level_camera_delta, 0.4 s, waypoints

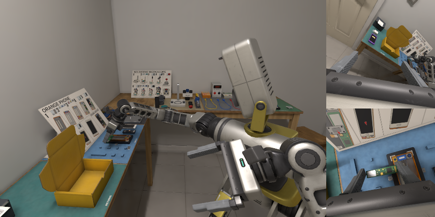R -309 481 890, -50 86 7, 15 0 99, 79. L 68 288 331, -88 42 21, 1 -43 90, 110. Camera 1322, -1 34 94, 100 2 0

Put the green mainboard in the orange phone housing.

R511501528500555500497 L500500500
